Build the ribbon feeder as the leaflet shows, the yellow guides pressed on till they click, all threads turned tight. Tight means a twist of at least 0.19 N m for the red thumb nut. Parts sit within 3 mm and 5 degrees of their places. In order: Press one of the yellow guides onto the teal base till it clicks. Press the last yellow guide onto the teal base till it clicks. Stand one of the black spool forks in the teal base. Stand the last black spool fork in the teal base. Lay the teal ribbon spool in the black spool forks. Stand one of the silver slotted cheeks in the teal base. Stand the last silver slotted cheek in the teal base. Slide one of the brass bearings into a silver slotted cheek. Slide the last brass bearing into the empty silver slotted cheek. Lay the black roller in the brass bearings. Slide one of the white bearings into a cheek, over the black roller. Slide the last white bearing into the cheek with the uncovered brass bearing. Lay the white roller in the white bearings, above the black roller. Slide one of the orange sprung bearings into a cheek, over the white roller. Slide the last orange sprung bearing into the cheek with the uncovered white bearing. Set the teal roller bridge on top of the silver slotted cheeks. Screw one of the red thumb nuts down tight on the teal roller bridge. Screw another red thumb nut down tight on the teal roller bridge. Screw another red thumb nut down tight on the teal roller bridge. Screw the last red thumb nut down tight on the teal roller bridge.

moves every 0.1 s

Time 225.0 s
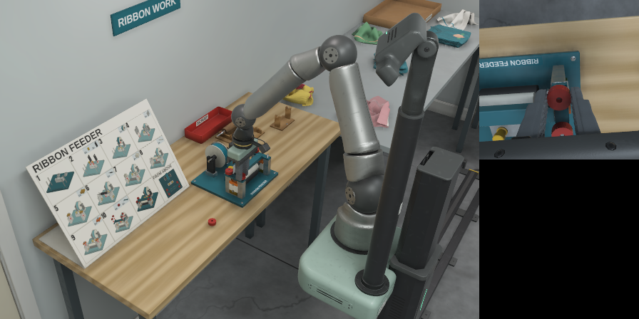C536 R505772601499600501443500418025e567650577

R500500500499549500500
R500500500499557500500
R500500500499558501500
R500500500499557501500
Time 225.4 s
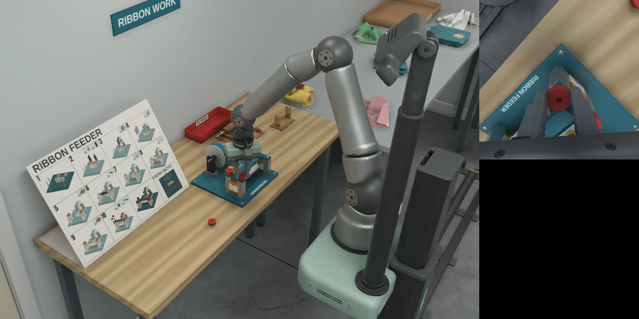C536 R505772600499600500401499486025e562649571

R500500500499557500500
R501500500499558500500
R501500500500558500500
R501500500500557500500
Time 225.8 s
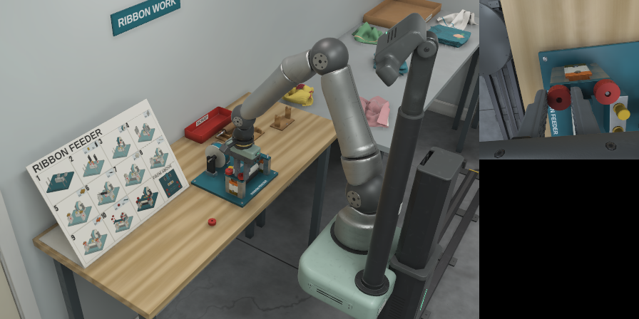C536 R505772601499600500427499568025e558648566

R501500500499557500500
R501500500499558500500
R501500500499558500500
R501500500499557500500
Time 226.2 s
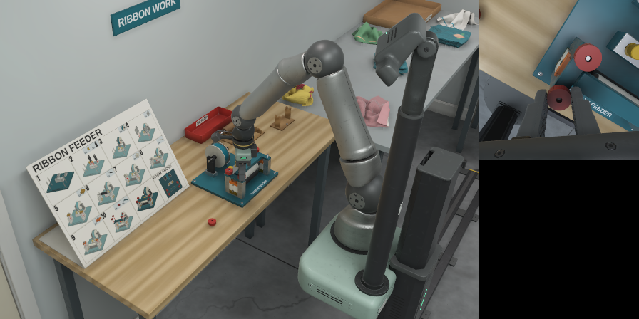C536 R505772601499600501507500600025e555648562

R501500500499557500500
R501500500499558500500
R501500499499558500500
R501500499499557500500
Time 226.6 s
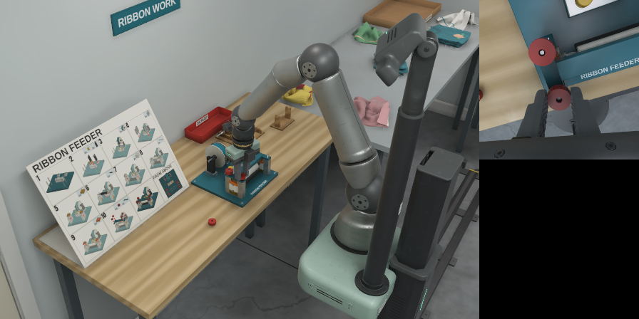C536 R505772601499600501582500557024e551648557

R501500499498557500500
R501500499498558501500
R501500499499558501500
R501500499499557500500
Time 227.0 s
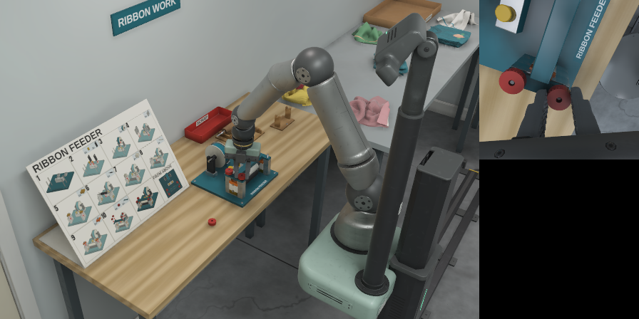C536 R505772601499600501596501472024e547649552

R500500499499557500500
R500500499499558500500
R500500499499557500500e487505484
R500500500499557500500
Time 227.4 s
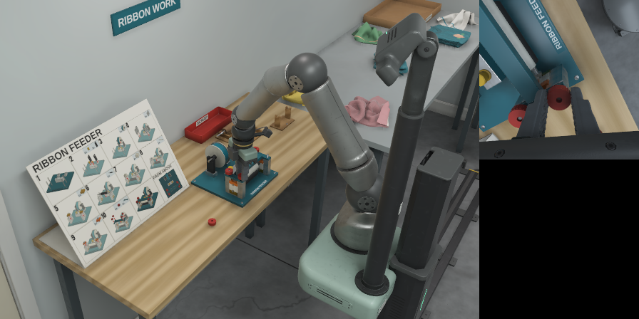C536 R505772601499600500539501408024e542650546

R500500500500558500500
R500500500500557500500
R500500500499557500500
R500500500499558500500
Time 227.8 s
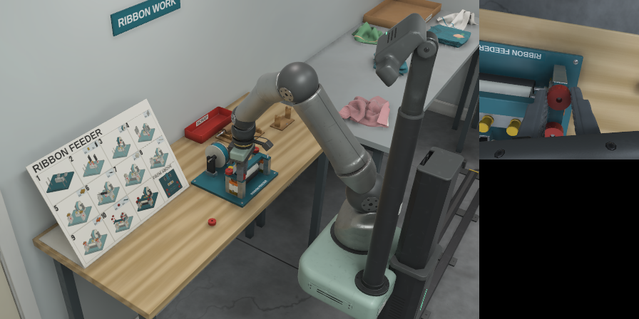C536 R505772601499600500453500412024e536653540

R500500500499554500500e483511482
R500500500500533500500
R500500500500510500510
R500500500500501500508
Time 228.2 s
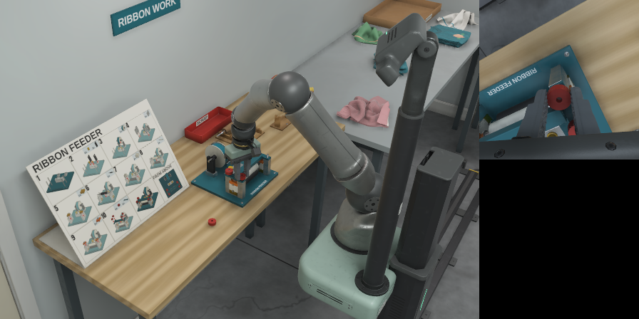C536 R505772601499600500415499447032e531656535

hold
hold
R501500500500496500500
R501500500500475500500
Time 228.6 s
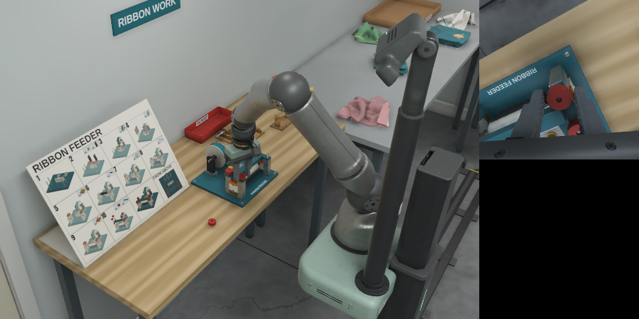C536 R505772601499600500416499445032e531656535

R500500500500453500500
R500500500501444500500
R500500500501443500500
R500500500501442500500
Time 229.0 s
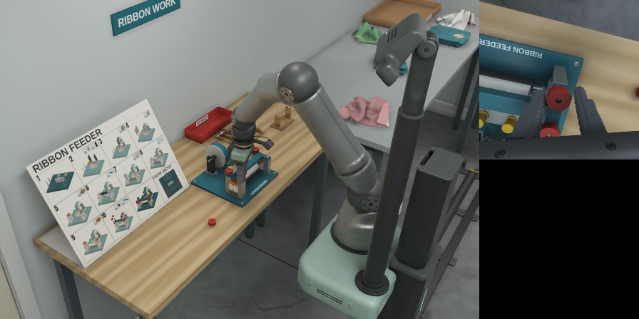C536 R505772600499600500481500402032e537652541

R500500501501443500500
R500500500500443500500
R500500500500442499500
R500499500501442500500
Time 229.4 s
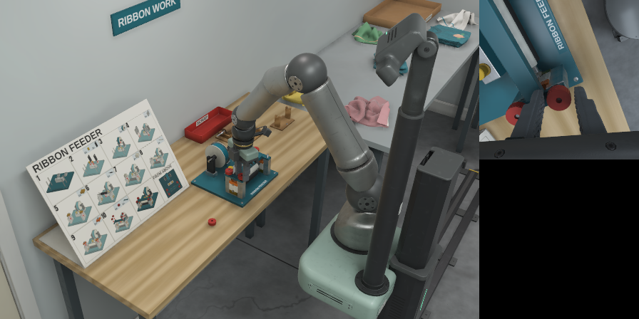C536 R505772601499600500565501424032e543650548

R500500499501443500500
R500500500500443500500
R500500500500443499500
R500500500501443500500
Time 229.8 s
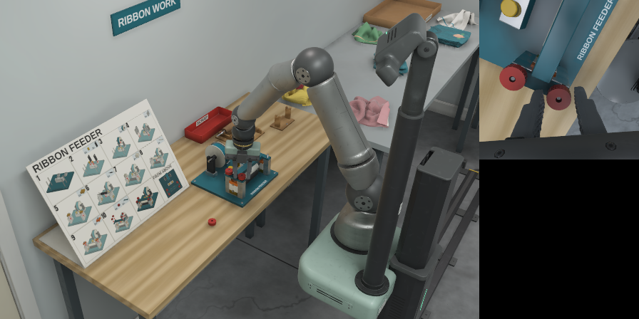C536 R505772601499600500600501502032e548648553

R500500500501443500500
R500500500501442500500
R500500500500442500500
R500500500500443499500
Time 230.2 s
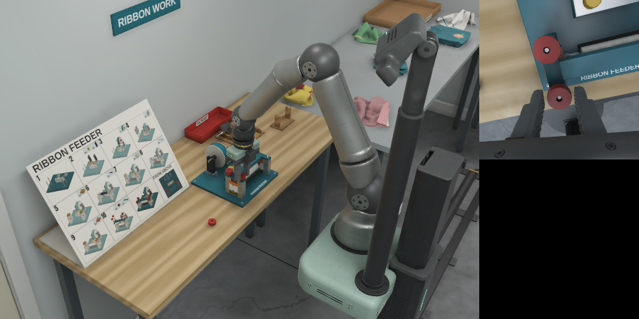C536 R505772600499600500561501579032e552648558

R500500500501443499500
R500500500501442500500
R500500500500442500500
R500500500500443500500
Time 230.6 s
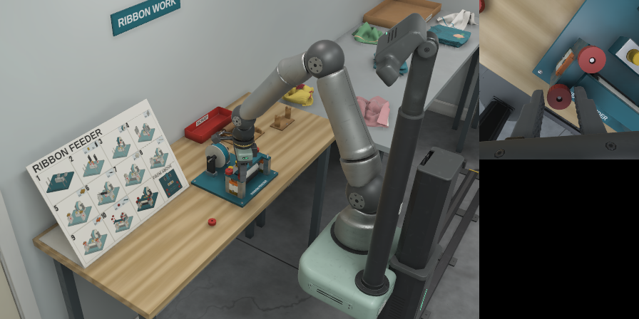C536 R505772601499600500476500597032e556648563

R500500500501443500500
R501500500501443500500
R500500500501443500500
R500500500501442500500e506501508
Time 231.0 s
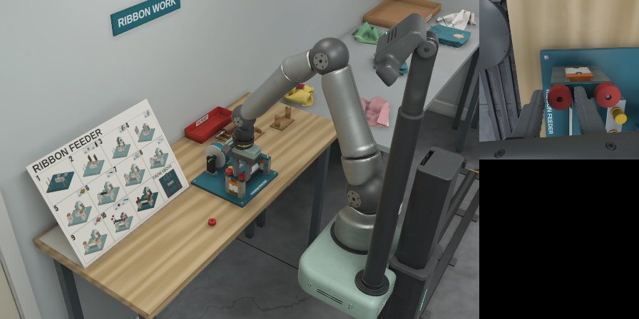C536 R505772601499600500410499543032e560648568

R500500500501442500500
R500500500501443500500
R501500500500443499500
R500500500500442499500
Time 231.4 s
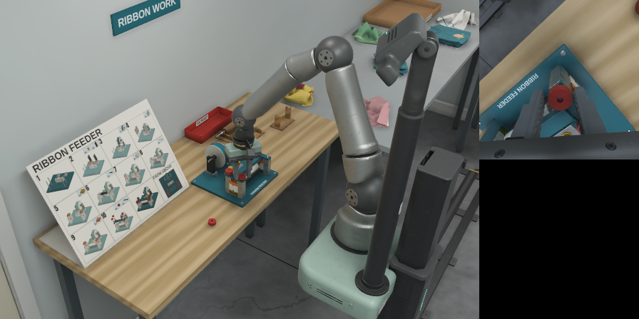C536 R505772600499600500410499457032e563649573

R499500500501446500497
R500500500501468500500
R500500500500489500488
hold
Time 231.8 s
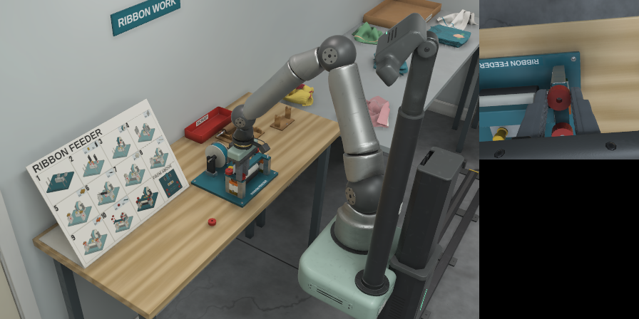C536 R505772600499600501443500418024e566650576

hold
hold
R500500500500525501500
R500500500499550501504
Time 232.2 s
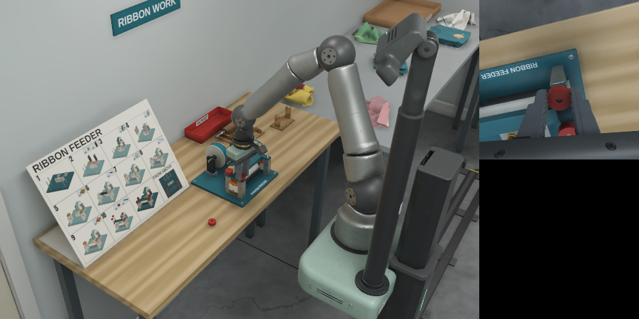C536 R505772600499600501431500428024e565650575

R500500500499557500500
R500500500499558500500
R500500500500558500500
R500500501500558500500
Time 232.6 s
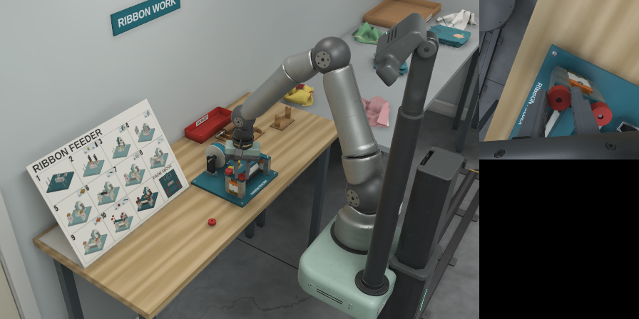C536 R505772600499600500402499519024e561649570

R501500501499557500500
R501500500499557500500
R501500500500558500500
R501500500500558500500
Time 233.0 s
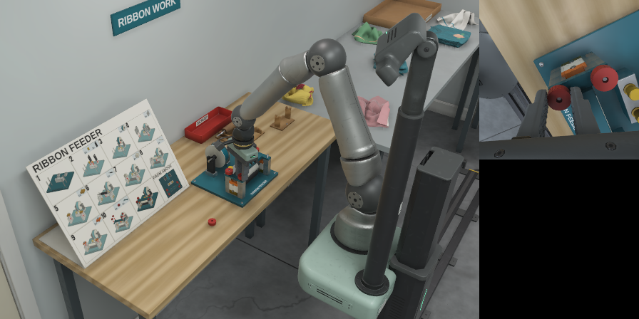C536 R504772601499600501454499589024e557648565

R501500500499557500500
R501500500499557500500
R501500500499558500500
R501500500499558500500
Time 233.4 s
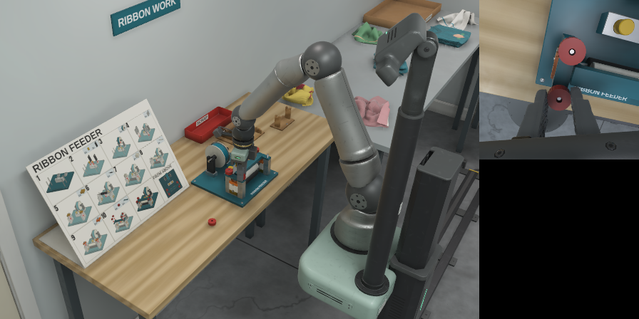C536 R504772601499600501540500592024e553648560

R501501500499557500500
R501501499499557500500
R501501499499557500500
R501501499498558501500
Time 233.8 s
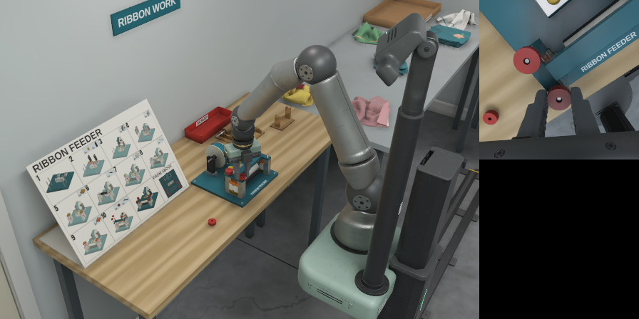C536 R505772601499600501596501527024e549648555

R501501499499558501500
R501501499499557500500
R501501499499557500500e488504486
R500501499499557500500
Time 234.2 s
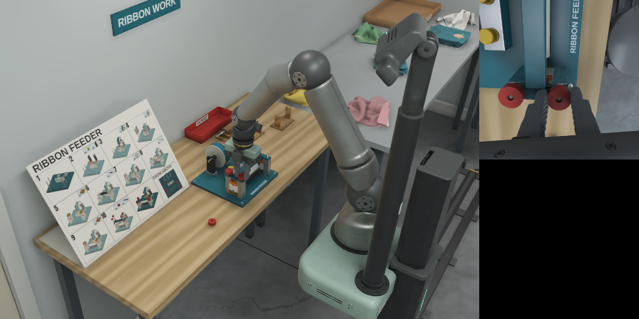C536 R505772601499600501582501442024e545649550

R500501499499558500500
R500501499499558500500
R500501499499557500500
R500501499499557500500
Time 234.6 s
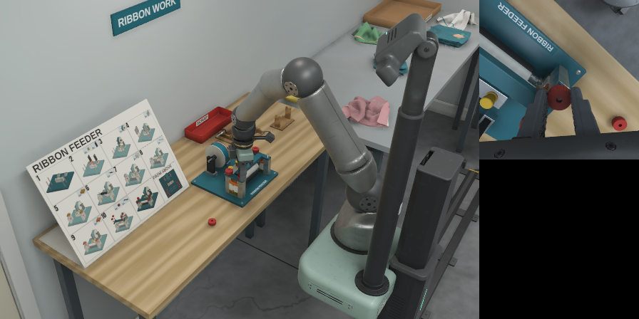C536 R505772601499600501506501400024e539651544

R500501500499558500500
R500501500499558500500
R500501500499557500500
R500501500500553500500
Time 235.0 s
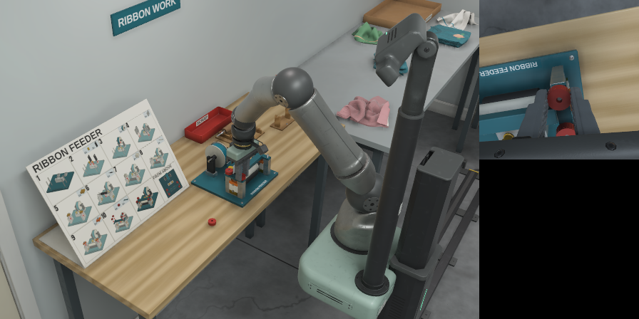C536 R505772600499600500427499432024e533655537

R500501500500533500500
R500501500500511500510
R500500500500501500508
hold
R500500500500500500500
